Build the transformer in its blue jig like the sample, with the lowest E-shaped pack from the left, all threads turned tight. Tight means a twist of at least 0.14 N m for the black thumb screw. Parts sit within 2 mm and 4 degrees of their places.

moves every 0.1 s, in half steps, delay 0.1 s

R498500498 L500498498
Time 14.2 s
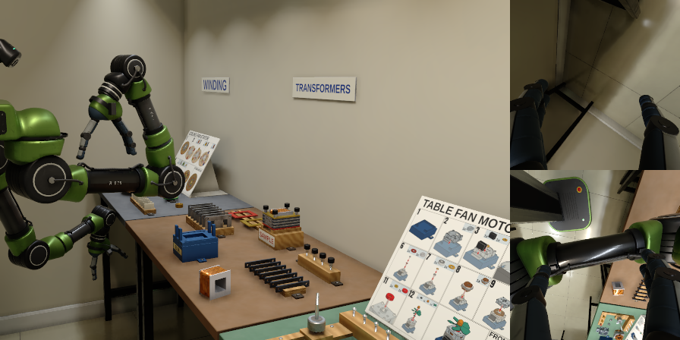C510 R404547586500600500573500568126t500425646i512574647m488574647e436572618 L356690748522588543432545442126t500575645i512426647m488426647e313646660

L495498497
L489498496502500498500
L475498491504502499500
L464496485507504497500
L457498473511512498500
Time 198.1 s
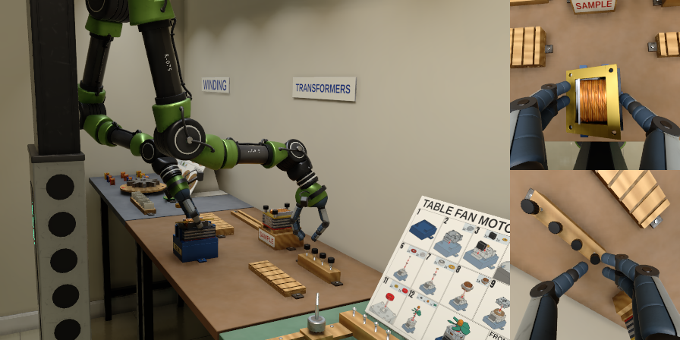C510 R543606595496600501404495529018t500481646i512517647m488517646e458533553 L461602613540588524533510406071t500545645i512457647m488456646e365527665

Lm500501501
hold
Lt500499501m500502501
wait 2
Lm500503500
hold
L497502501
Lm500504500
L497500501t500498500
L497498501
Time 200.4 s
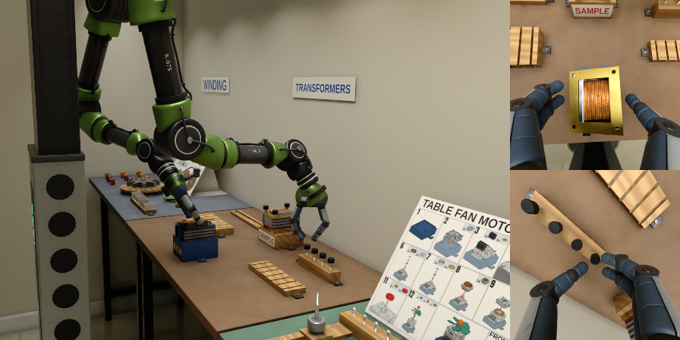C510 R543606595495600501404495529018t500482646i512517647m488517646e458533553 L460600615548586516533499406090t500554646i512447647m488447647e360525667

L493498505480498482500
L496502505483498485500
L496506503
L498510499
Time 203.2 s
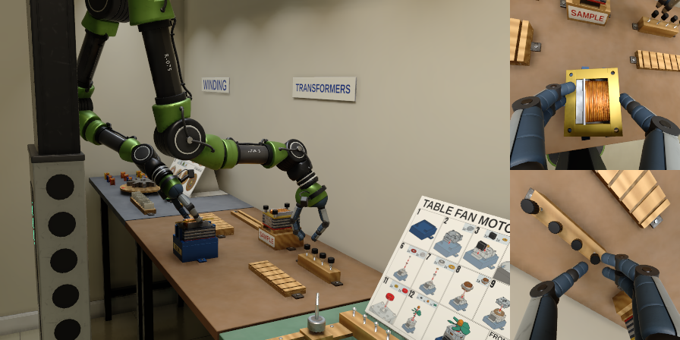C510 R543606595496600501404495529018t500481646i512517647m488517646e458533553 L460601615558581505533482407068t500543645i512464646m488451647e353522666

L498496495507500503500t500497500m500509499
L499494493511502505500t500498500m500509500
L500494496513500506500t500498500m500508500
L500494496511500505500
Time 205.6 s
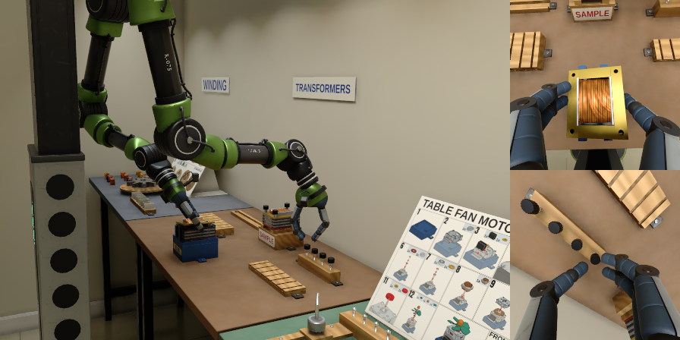C510 R543606595495600501404495529018t500482646i512517647m488517646e458533553 L461603613549584524533507406072t500546645i512458646m488455647e365526669

Lt500495500i500501500m500506500
L497502501t500493500i500502500m500507500
hold
Lt500494500m500506500
Lt500495500
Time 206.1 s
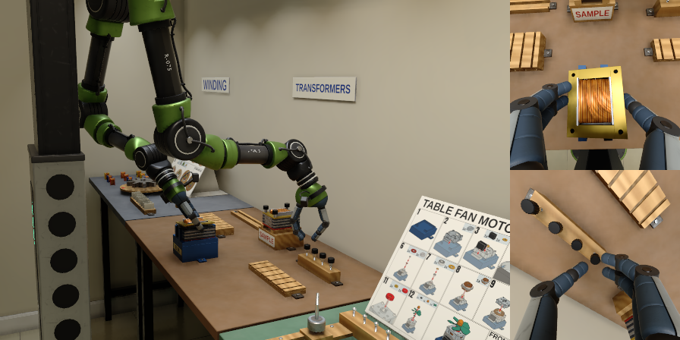C510 R543606594495600501404495529018t500481646i512517647m488517646e458533553 L461603613549584524533508406071t500545645i512459646m488455647e365526669

Lt500496500i500499500m500505500
Lt500497500
Lt500498500m500502500
Lt500499500i500501500m500501500
Lt500501500i500499500m500499500
Lt500502500i500498500m500498500
hold
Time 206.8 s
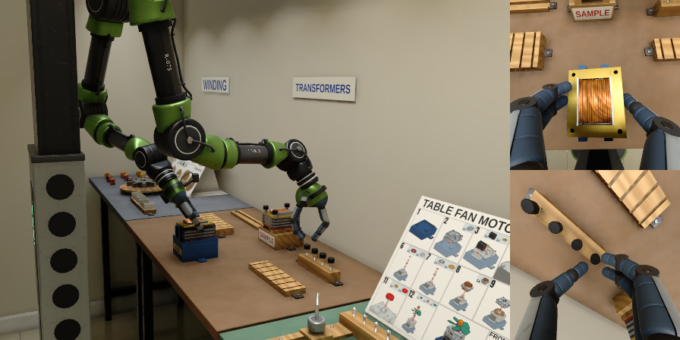C510 R543606595495600501404495529018t500482646i512517647m488517646e458533553 L461603613549584524533508406074t500548645i512459646m488453646e365526669

hold
Lt500502500i500497500m500498500
L499500497t500503500m500499500
Lt500502500
L499500497t500500501i500496500
Lt500499500
hold
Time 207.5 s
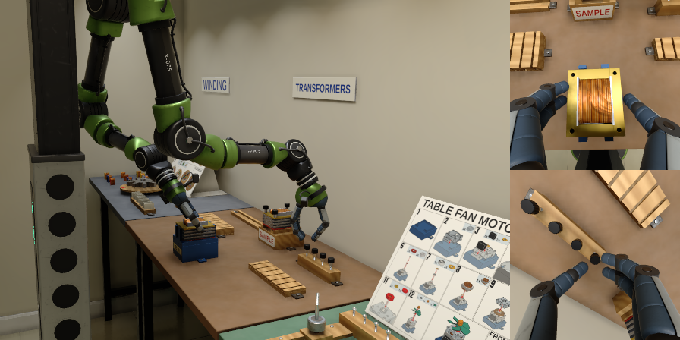C510 R543606595496600501404495529018t500481646i512517647m488517646e458533553 L461603613549584525533508406081t500550646i512453646m488452647e365526669

Lt500504500i500494500m500495500
hold
hold
hold
hold
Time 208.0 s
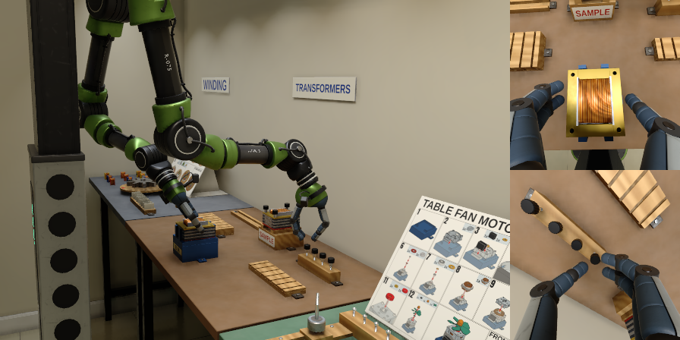C510 R543606595496600501404495529018t500481646i512517647m488517646e458533553 L461603613549584525533508406090t500554646i512447647m488447647e366526669

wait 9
L498502499
L498504499
L498506499
L498506499
L497506501
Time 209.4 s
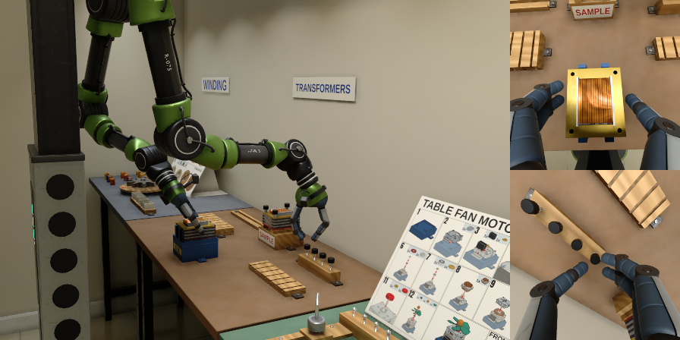C510 R543606595496600501404495529018t500482646i512517647m488517646e458533553 L461604613549584525533508406090t500554646i512447647m488447647e366526668

L497506501
L496504503
L496502503
L496502503
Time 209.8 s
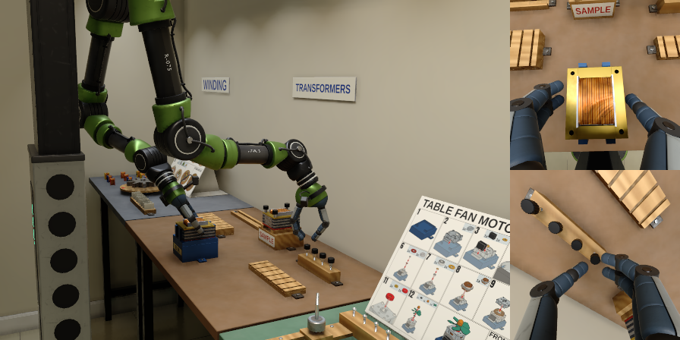C510 R543606595496600501404495529018t500481646i512517647m488517646e458533553 L461605614549584525533508406090t500554646i512447647m488447647e366527668

L496500503
L496500503
hold
hold
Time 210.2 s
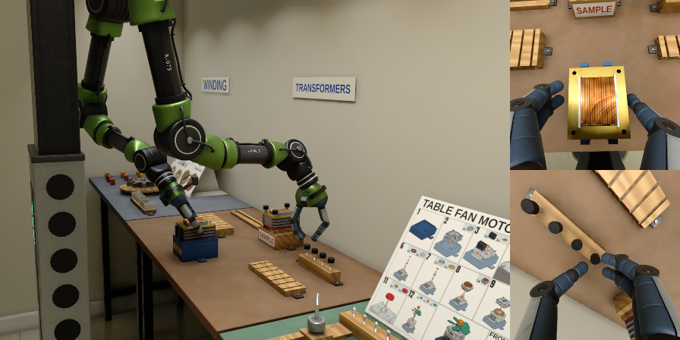C510 R543606595496600501404495529018t500482646i512517647m488517646e458533553 L460605614549584525533508406090t500554646i512447647m488447647e365526668

hold
L499498497
L501498494
hold
L501498494
hold
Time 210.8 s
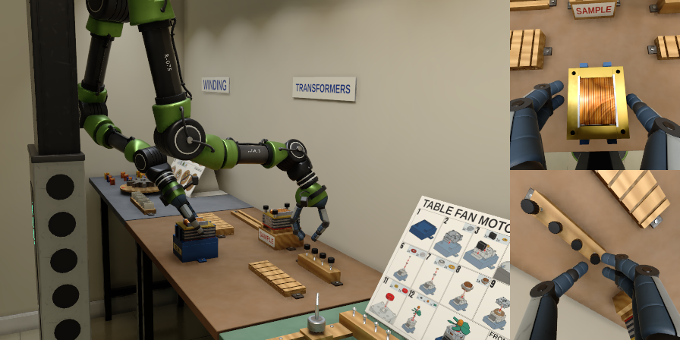C510 R543606595496600501404495529018t500481646i512517647m488517646e458533553 L461605614549584525533508406090t500554646i512447647m488447647e365526668

hold
hold
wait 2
R498502499 L498492499
R500506500 L498482499
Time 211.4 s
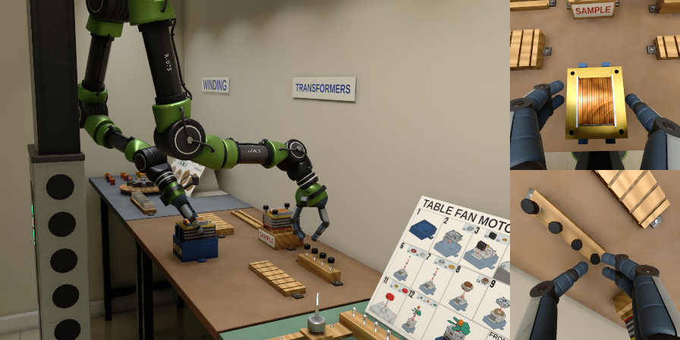C510 R543606595496600501404495529018t500482646i512517647m488517646e458533553 L461605614549584525533508406090t500554646i512447647m488447647e366527668

R500512500 L498462499
R500518500 L500448504500498500500
R500524500 L504440520502490505500
R500526500 L509440542504480511500t500496500i500504500m500504500
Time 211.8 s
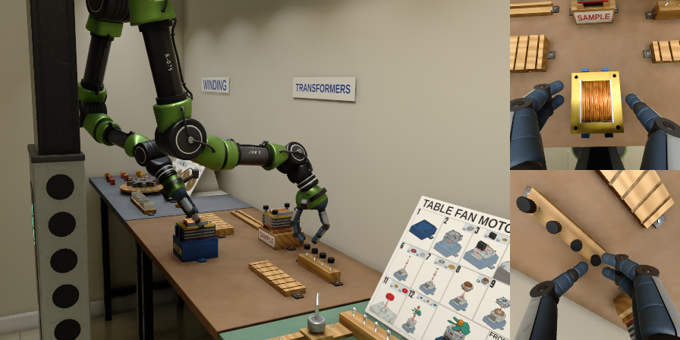C510 R544608595495600501404495529018t500481646i512517647m488517646e458533553 L461599614548584525534508406090t500554646i512447647m488447647e364526669

R500522500 L514448578507468519500t500489500i500512500m500512500
R498518499t500505500i500496500m500496500 L515462607506460525500t500489500i500512500m500512500
R498510499i500495500m500495500 L510474631505456531500t500489500i500512500m500512500
R498506499t500506500i500495500m500495500 L501480645500456533500t500488500i500512500m500512500
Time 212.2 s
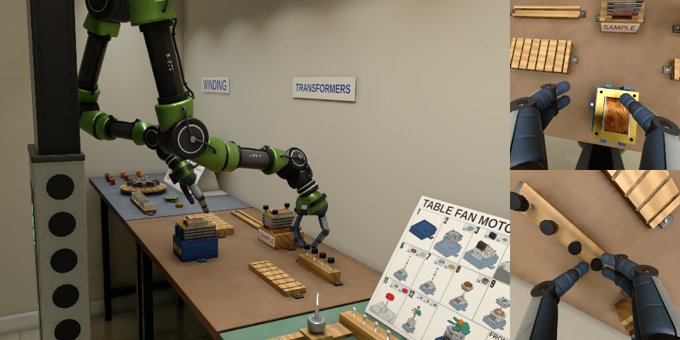C510 R544613595495600501404495529013t500485646i512515647m488515647e459533554 L463591630530588536551516416066t500543646i512459647m488459647e358526659

Rt500506500i500495500m500495500 L487484651494460535500t500488500i500512500m500512500
Rt500503499i500498499m500498499 L473484653488466534500t500488500i500512500m500512500
Rt500506497i500495498m500495498 L459486649483472530500t500487500i500512500m500512500
Rt500511494i500491496m500491496 L448486644479476525500t500487500i500512500m500512500
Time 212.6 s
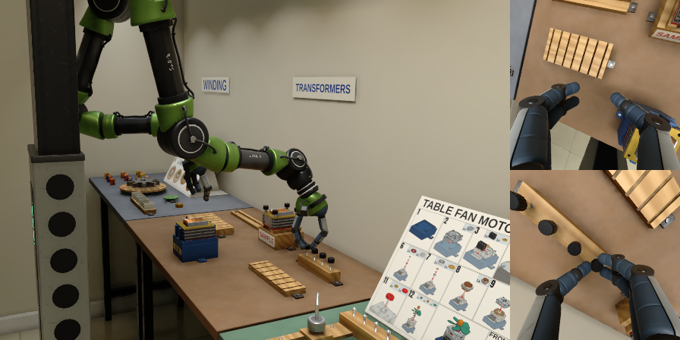C510 R544613595496600501404495529009t500487646i512513647m488513647e459533554 L460588652508593535563523425041t500530646i512472647m488472647e358527644

R499498497t500512494i500490496m500490496 L437486636473480520500t500497499i500502500m500502500
R498492499t500512495i500490496m500489496 L427486629468484516500t500498500i500501500m500501500
R498480499 L416486619463486507500t500498500i500501500m500501500
R498466499 L409486610462488501500t500492498i500506499m500506499
